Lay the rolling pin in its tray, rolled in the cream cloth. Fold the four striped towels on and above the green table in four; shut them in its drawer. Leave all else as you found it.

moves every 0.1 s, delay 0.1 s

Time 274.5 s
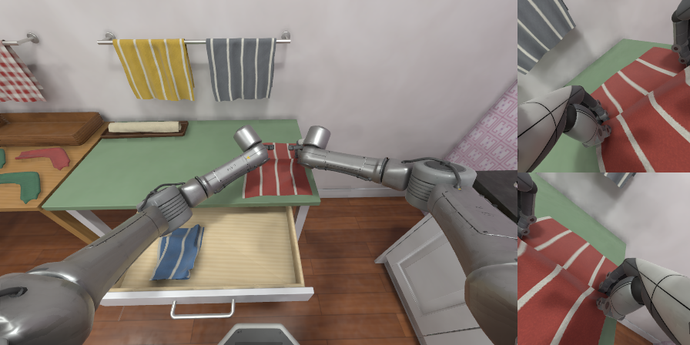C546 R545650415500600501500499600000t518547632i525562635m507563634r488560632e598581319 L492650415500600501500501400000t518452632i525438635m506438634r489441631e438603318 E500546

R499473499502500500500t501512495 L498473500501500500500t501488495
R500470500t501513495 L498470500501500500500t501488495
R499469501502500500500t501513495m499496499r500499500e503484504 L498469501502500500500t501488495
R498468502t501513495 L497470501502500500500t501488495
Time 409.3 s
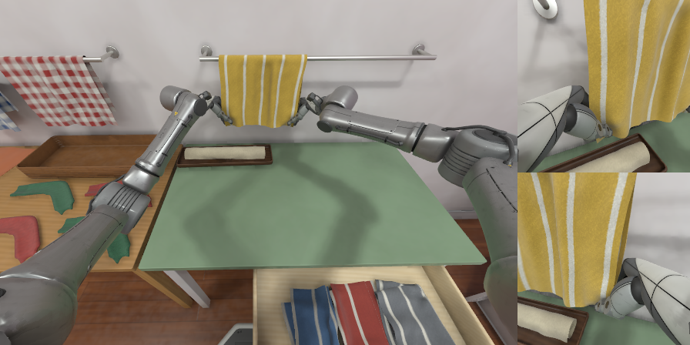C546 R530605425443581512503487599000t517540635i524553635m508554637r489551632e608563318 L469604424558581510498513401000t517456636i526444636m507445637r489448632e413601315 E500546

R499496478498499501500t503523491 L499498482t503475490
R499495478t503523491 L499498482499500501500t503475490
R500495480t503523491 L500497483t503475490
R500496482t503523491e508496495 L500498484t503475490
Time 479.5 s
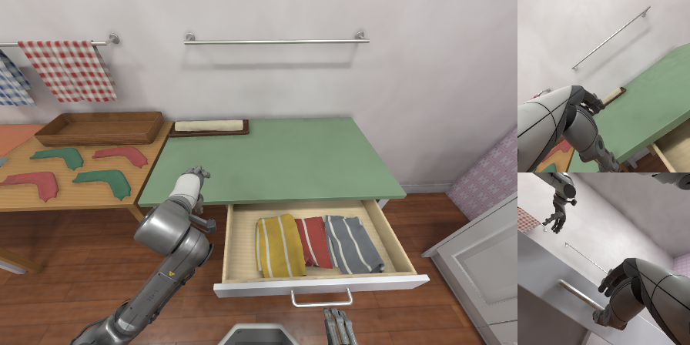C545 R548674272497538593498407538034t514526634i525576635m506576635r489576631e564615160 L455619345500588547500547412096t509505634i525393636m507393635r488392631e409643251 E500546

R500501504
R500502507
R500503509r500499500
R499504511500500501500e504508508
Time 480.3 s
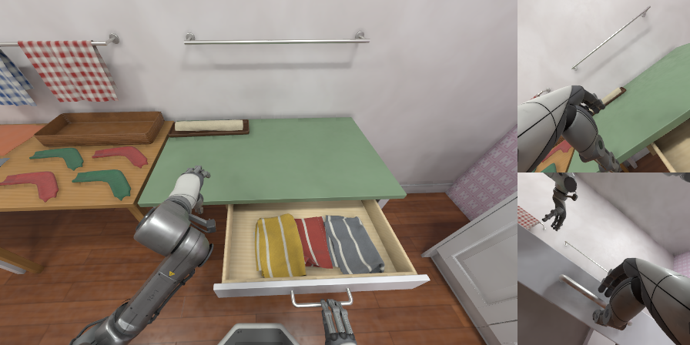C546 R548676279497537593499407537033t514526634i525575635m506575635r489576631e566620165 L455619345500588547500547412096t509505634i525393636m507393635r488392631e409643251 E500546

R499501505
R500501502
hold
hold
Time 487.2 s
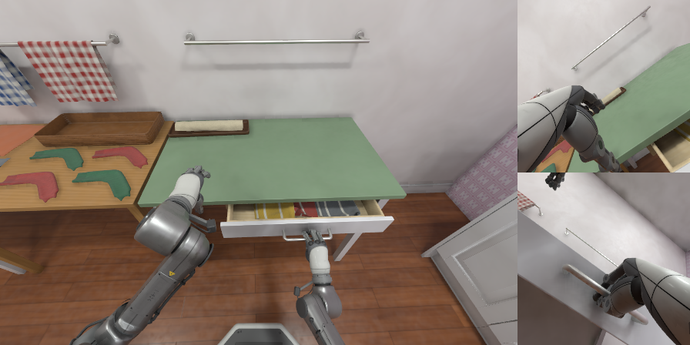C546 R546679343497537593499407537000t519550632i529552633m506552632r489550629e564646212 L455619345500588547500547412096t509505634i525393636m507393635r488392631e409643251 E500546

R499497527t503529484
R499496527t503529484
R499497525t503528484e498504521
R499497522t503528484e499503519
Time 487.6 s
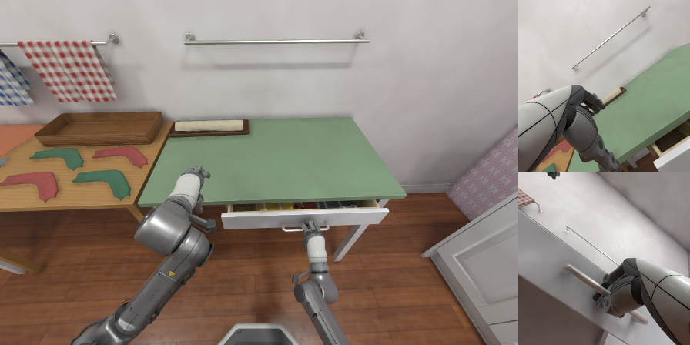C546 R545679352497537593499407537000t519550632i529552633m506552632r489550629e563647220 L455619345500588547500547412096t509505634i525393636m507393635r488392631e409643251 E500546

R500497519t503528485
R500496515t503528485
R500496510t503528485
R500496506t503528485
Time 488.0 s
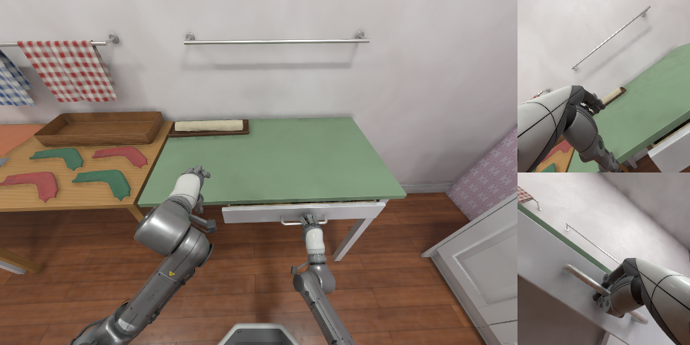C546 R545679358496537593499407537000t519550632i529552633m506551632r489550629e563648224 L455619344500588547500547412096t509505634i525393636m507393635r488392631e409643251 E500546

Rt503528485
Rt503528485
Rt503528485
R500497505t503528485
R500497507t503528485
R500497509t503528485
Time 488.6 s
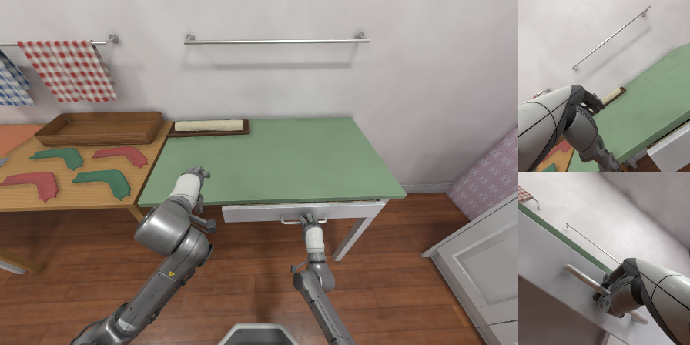C546 R545679358496537593499407537000t519550632i529552633m506551632r489550629e563648225 L455619344500588547500547412096t509505634i525393636m507393635r488392631e409643251 E500546

R500497510t503528485
R500497510t503528485
R500497509t503528485
R500497509t503528485
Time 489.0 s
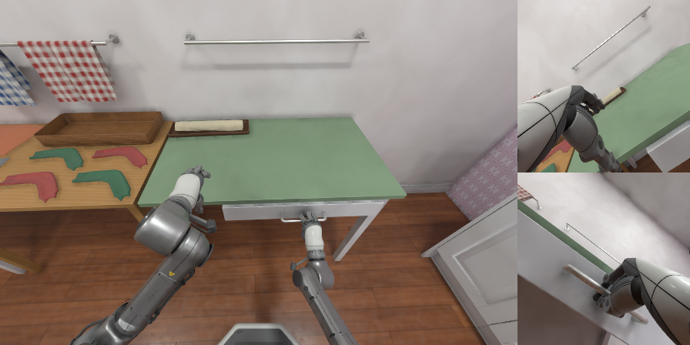C546 R545679361496537593499407537000t519550632i529552633m506551632r489550629e563648227 L455619344500588547500547412096t509505634i525393636m507393635r488392631e409643251 E500546

R500497509t503528485
R500497510t503528485
R500497510t503528485
R500497509t503528485
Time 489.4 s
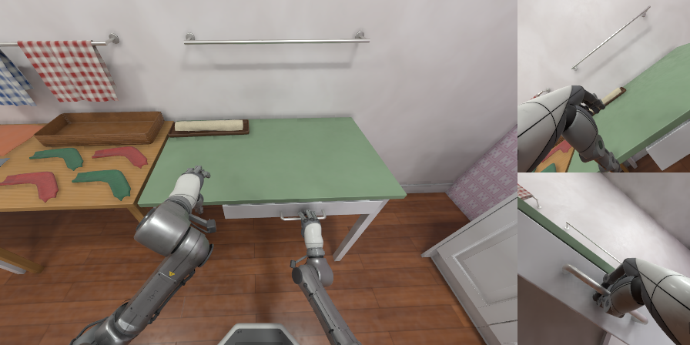C546 R545679363496537593499407537000t519550632i529552633m506551632r489550629e563648230 L455619344500588547500547412096t509505634i525393636m507393635r488392631e409643251 E500546

R500497509t503528485
R500498509t503528485
R500498509499501500500t503528485
R500498509t503528485
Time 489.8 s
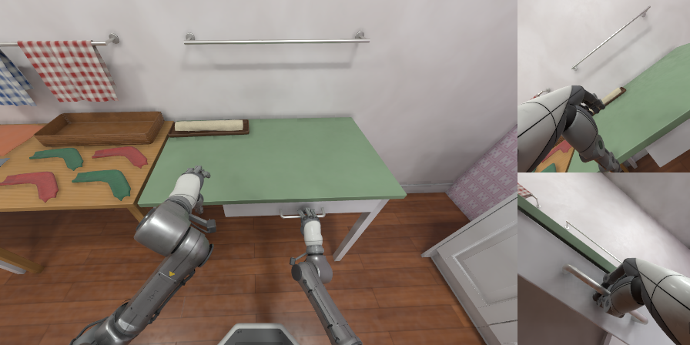C546 R545679365497537593499407537000t519550632i529552634m506551632r489550629e562648232 L455619344500588547500547412096t509505634i525393636m507393635r488392631e409643251 E500546

R500498510t503528485
R500498510t503528485
R500498509t503528485
R500498509t503528485
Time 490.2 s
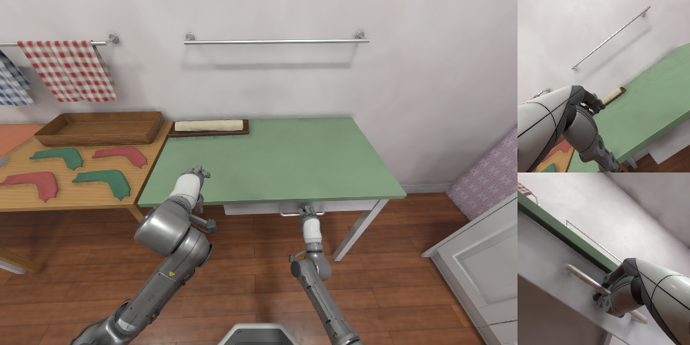C546 R545679368497537593499407537000t519550632i529552634m506551632r489550629e562648234 L455619344500588547500547412096t509505634i525393636m507393635r488392631e409643251 E500546

R500498509t503528485
R500498510t503528485
R500498510t503528485
R500499499500500500500t503528485
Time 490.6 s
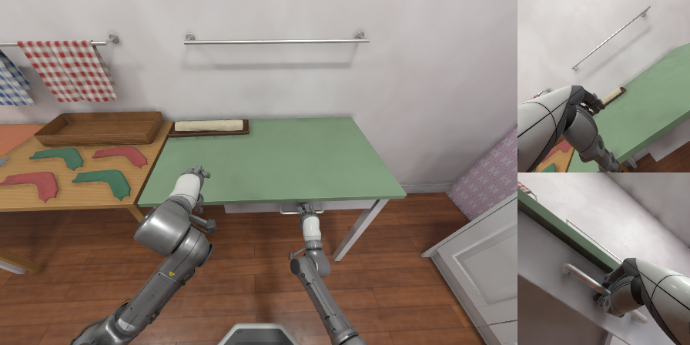C546 R545679370497537593499407537000t519551632i529552633m506551632r489550629e562648236 L455619344500588547500547412096t509505634i525393636m507393635r488392631e409643251 E500546

R501498499t503528485
Rt503527485i492486493
R500497500t503526485
Rt503526485
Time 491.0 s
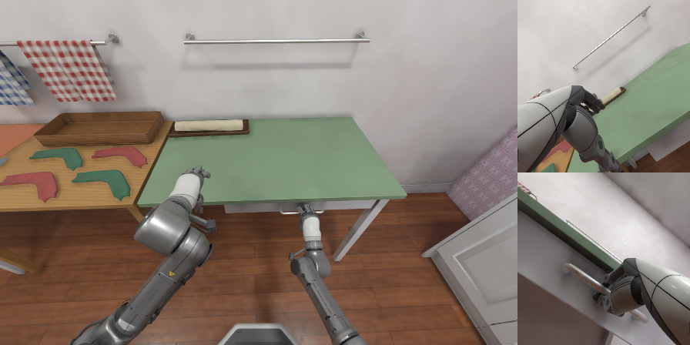C546 R545679369496537593499407537000t519552632i527555635m505551631r489550629e562648235 L455619344500588547500547412096t509505634i525393636m507393635r488392631e409643250 E500546

Rt503527485i495480491
R502497503499501500500t503527485i497479490
R501496502t502523488i497482492m500499500r500502501
R501496500t500511496i497491496m500503502r500504502
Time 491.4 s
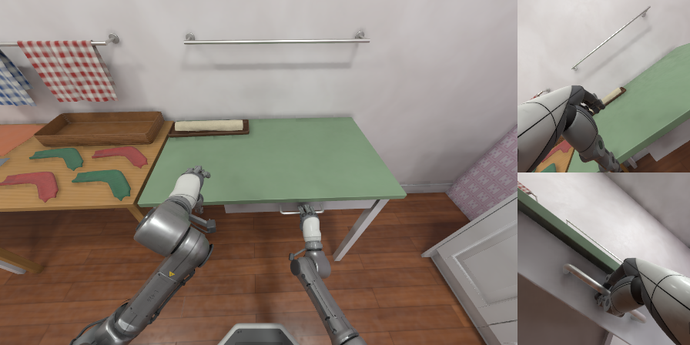C546 R544679369497537593499407537000t519551632i525556635m505550631r489550629e561648235 L455619344500588547500547412096t509505634i525393636m507393635r488392631e409643250 E500546

R502495498499501500500t499494501i501501499m501510503r500510502
R501495497t498488501i503507500r500513502
R500496496t497485502i501508500m501510502r500509501
Rt498488501i501506500m500508501r500506500
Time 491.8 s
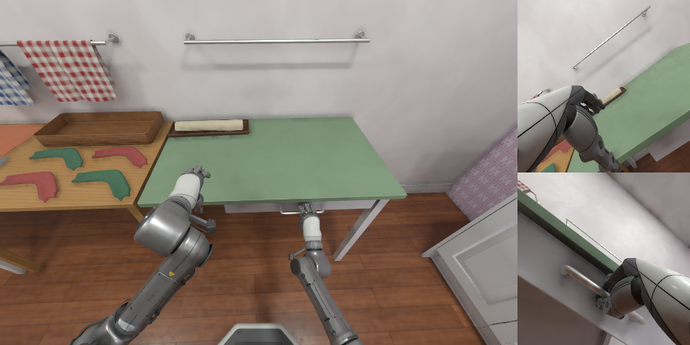C546 R545677368498538593499407538003t517541634i524561635m506559634r489562631e560648233 L455619344500588547500547412096t509505634i525393636m507393635r488392631e409643250 E500546

R501500498t499496500m500505501r500503500
Rt500501500m500503501
Rt500502500i500501500m500503501r500502500
Rt500497500i500505500m500507500r500505500
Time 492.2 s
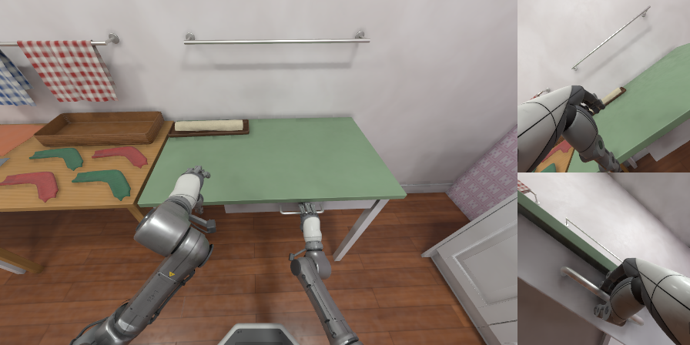C546 R545678368498538592499408538014t516535634i525565635m506564635r489566631e560648233 L455619344500588547500547412096t509505634i525393636m507393635r488392631e409643250 E500546

Rt499493500i500508500m500511500r500508500
Rt498490500i500510500m500514500r500510500
Rt498489500i500511501m500520501r500511500
Rm500520501
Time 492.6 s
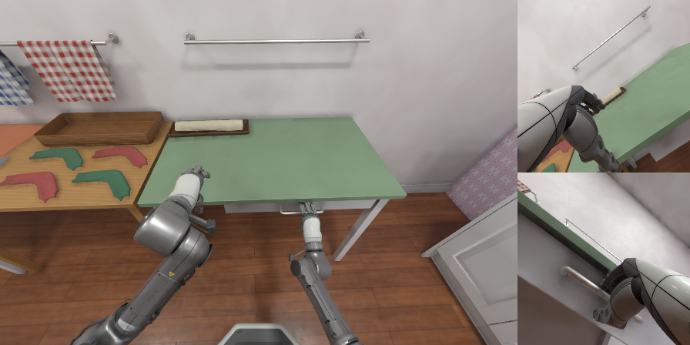C546 R545678367498538592499408538032t514525634i525574635m506572634r489577631e561648232 L455619344500588547500547412096t509505634i525393636m507393635r488392631e409643250 E500546

Ri500507501m500519501r500504500
Ri500507500m500518500
Ri500507500m500517500
Rm500517501
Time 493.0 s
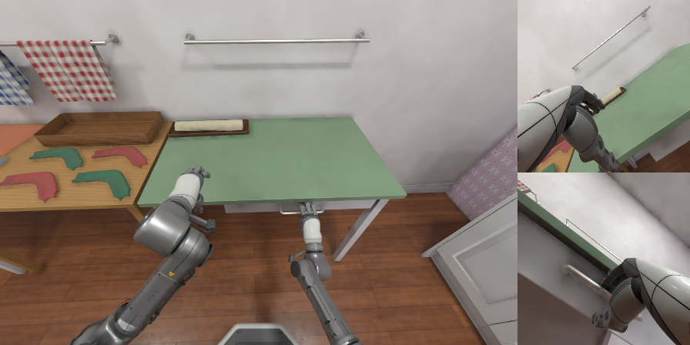C546 R545679367498538592499408538041t514521634i525579635m506578634r489581631e561648232 L455619344500588547500547412096t509505634i525393636m507393635r488392631e409643250 E500546

Ri500506501
Rm500517502
hold
Rm500517501
hold
Lt500501500i500499500m500499500r500499500
R499492502 L499499497
R499490499i501506501 L498499493i500499500m500499500r500499500
R499488495 L496499488t500502500i500498500m500498500r500498500
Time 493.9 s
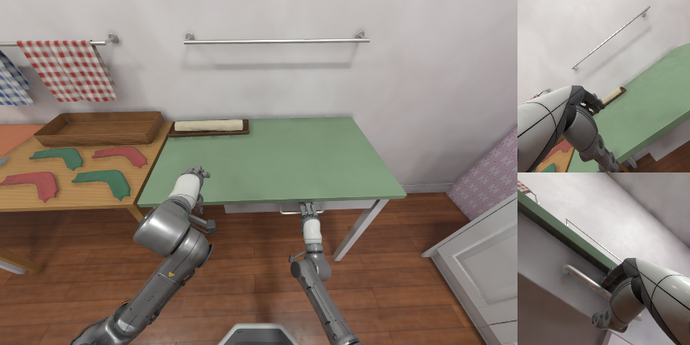C546 R545679366498538592500407538045t514521634i525583636m506580635r489581631e561648231 L455619343500588547500547412098t509506634i525392636m507392635r488391632e409643249 E500546

R498486490i501504500m500517501r500501500 L495499485t500501500i500499500m500499500r500499500
R498485486500499499500t500499500i500498500 L497498486t500503499i500497499m500496500r500496500e522509480
R499485483i499496500 L499498491e566518470
R500489486 L499500496e573516472
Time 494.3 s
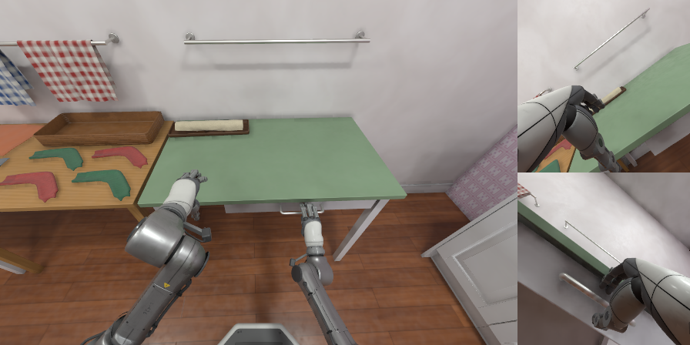C546 R545674361498538593499407538050t514520634i525584636m506589636r489582631e561648225 L454618339501588547500547412103t509508633i525389635m507389635r488388632e420646241 E500546

R500495493i500498499m500507500 L499501498i500499500e542507485
Rm500499500 Lt500501500e512502496
Rm500489500
Rm500487500
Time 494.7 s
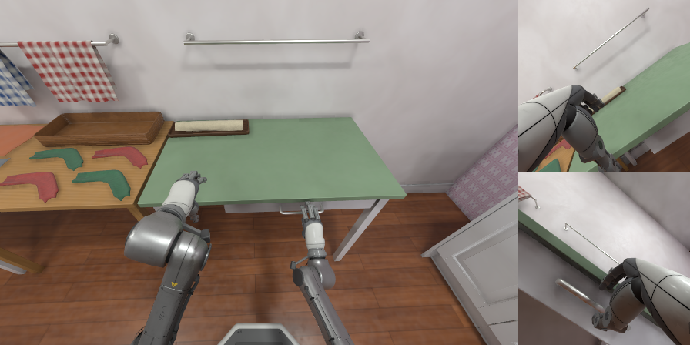C546 R545673359497538592499408538051t514520634i525581635m506592636r489582631e560648223 L453619339500588547500547412104t509510633i525388635m507388635r488387632e430648237 E500546

Rm500489499
hold
R501499498
hold
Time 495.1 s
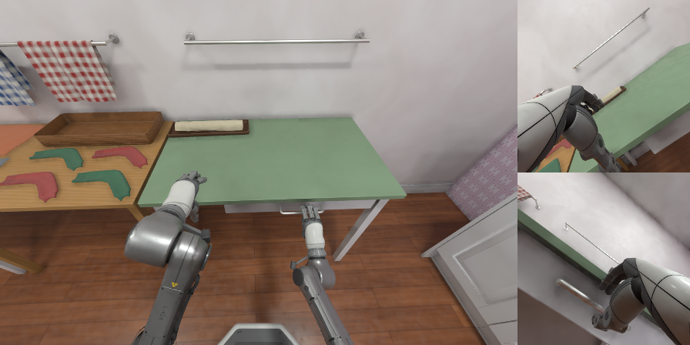C546 R545673359497538592498408538046t514520634i525581635m506582635r489582631e560648223 L453619339500588547500547412104t509510633i525388635m507388635r488387632e430648237 E500546

hold
R500498499t500499500i500501500m500501500r500501500
R500497496t499496500i500504500m500505500r500505500
R500496492t500498500i500502500m500502500r500503500
R500495487t499496500i500505500m500504500r500505500
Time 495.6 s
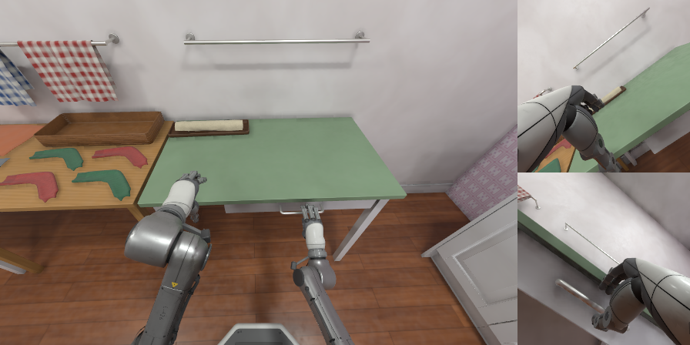C546 R545673358497538592498408538050t513518634i525584635m506584635r489585631e560647221 L453619339500588547500547412104t509510633i525388635m507388635r488387632e430648237 E500546

R501493482t500499500i500501500m500501500r500501500
R502491478501499500500t499495500i500504500m500504500r500504500
R502489476t500499500i500501500m500501500r500501500
R502488476500500501500t499496500i500504500m500504500r500504500
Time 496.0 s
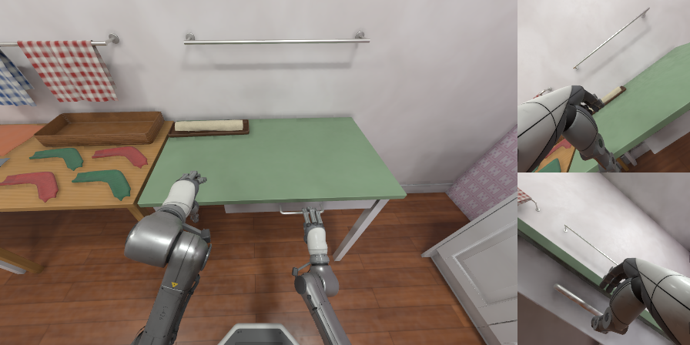C546 R545670351497538593498407538057t513514634i525587635m506587635r489588631e561646212 L453619339500588547500547412104t509510633i525388635m507388635r488387632e430648237 E500546

R502488476498500501500t500499500i500501500m500501500r500501500
R502488476498500500500t499496499i500504500m500504500r500504500
R503488476498500500500t500499499i500501500m500501500r500501500
R503487476498500500500t499496500i500504500m500504500r500504500
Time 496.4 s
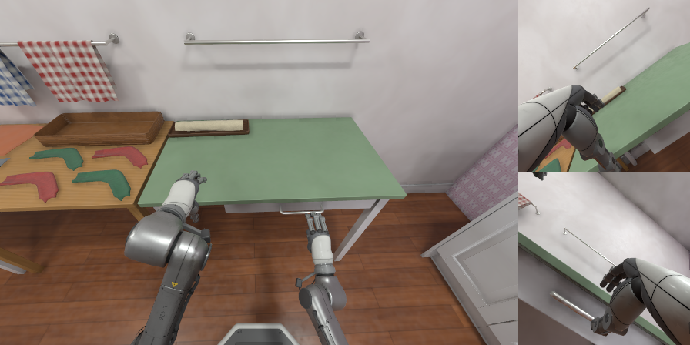C546 R546666341497540591499408540062t512512634i525590635m506590635r489591631e559643201 L453619339500588547500547412104t509510633i525388635m507388635r488387632e430648237 E500546

R503487476497500500500t500499500i500501500m500501500r500501500
R502486477497500500500t499496500i500504500m500504500r500504500
R503486477497500500500t500499500i500501500m500501500r500501500
R503487479t499496500i500504500m500504500r500504500
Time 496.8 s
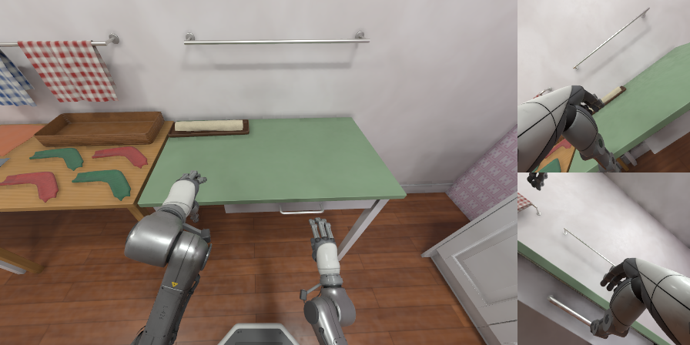C546 R547660332497544590499410544068t512509634i525593635m506593635r489594631e556638191 L453619339500588547500547412104t509510633i525388635m507388635r488387632e430648237 E500546

R503489482498500500500t500499500i500501500m500501500r500501500
R502492486t499496500i500504500m500504500r500504500
R501494490t499494500i500506500m500506500r500506500
R500496495t498491500i500509500m500509500r500509500
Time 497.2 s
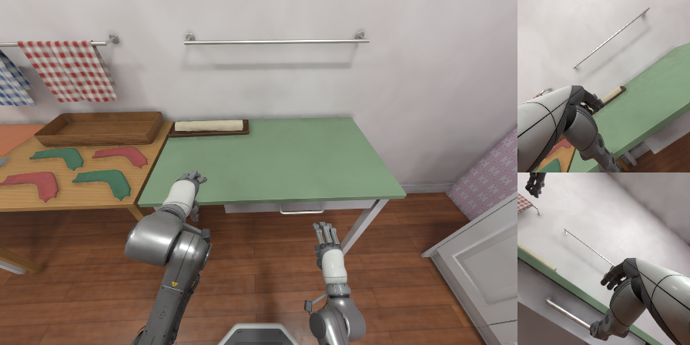C546 R548657325497547588499412547075t511505634i525597635m506596635r488597631e555635184 L453619339500588547500547412104t509510633i525388635m507388635r488387632e430648238 E500546

R500498498t498490500i500510500m500511500r500510500
Rt498489499i500511500m500511500r500511500
Ri499507500m500508500r500508500
Ri499503499
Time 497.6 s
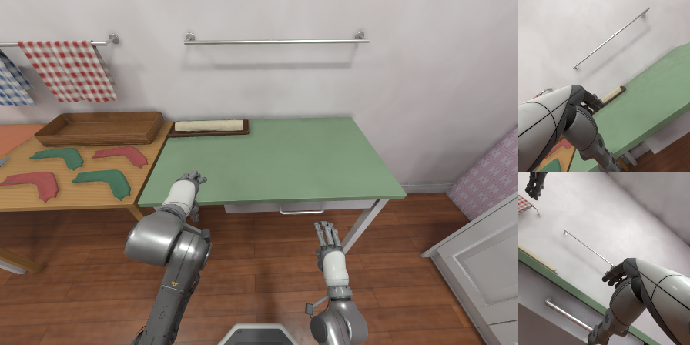C546 R548656324497547588499412547102t509492633i525611635m506610635r488611632e555635184 L453619339500588547500547412104t509510633i525388635m507388635r488387632e430648237 E500546

hold
hold
hold
hold
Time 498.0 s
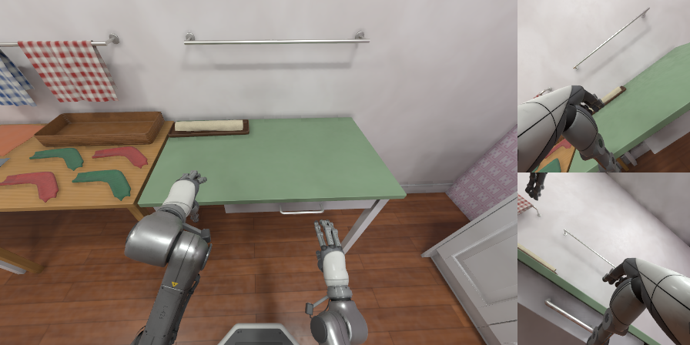C546 R548656324497547588499412547104t509490633i524608636m507612635r488613632e555635184 L453619339500588547500547412104t509510633i525388635m507388635r488387632e430648237 E500546

R500500500
hold
hold
hold
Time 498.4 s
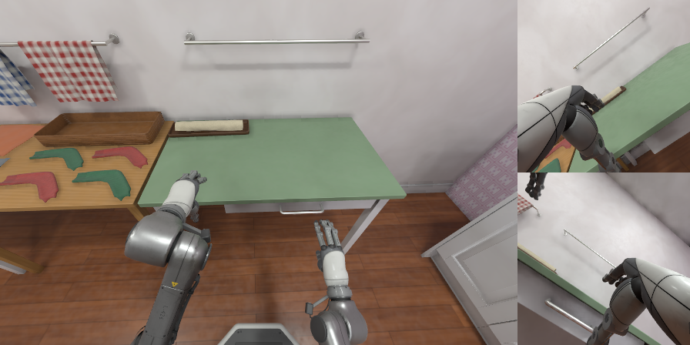C546 R548656324497547588499412547104t509490633i524607636m507612635r488613632e555635184 L453619339500588547500547412104t509510633i525388635m507388635r488387632e430648237 E500546

hold
hold
hold
hold
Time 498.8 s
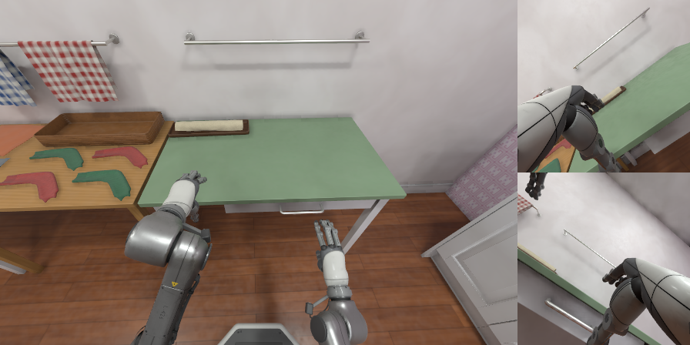C546 R548656325497547588499412547104t509490633i524607636m507612635r488613632e555635184 L453619339500588547500547412104t509510633i525388635m507388635r488387632e430648237 E500546

done
